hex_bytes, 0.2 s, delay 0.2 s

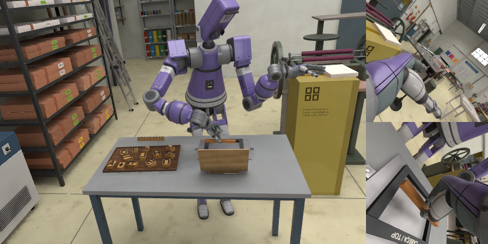R 135 750 1368, 49 86 -13, 24 0 97, 4, tips 15 32 124, 16 57 126, 7 45 63, -10 43 56. L 668 433 1424, 77 14 -62, -63 6 -77, 96, tips 15 12 123, 21 -106 124, 4 -106 125, -13 -107 122. Base. Camera 820, -4 42 91, 100 9 0

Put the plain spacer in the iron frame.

7F781483C7DE7FF7D3FFF800800800800800800800800800800800800800800800800800800000800800800800800800800800800800800800800800800
